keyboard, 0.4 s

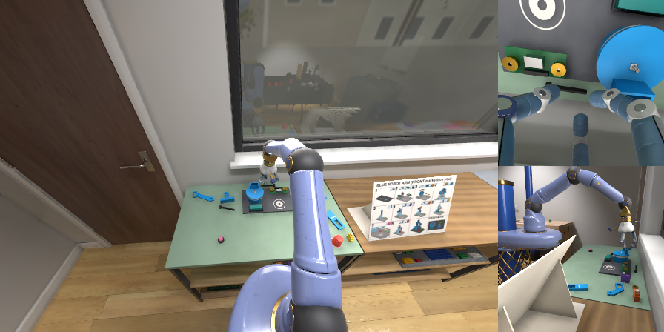R 101 695 661, 0 99 14, -94 -5 33, 33, tips 0 -35 147, 17 10 147, -17 9 146. Base. Camera 1622, 0 66 75, 100 0 0

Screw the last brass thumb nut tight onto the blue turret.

> d4 f22 w21 i5 q28 l5 x1
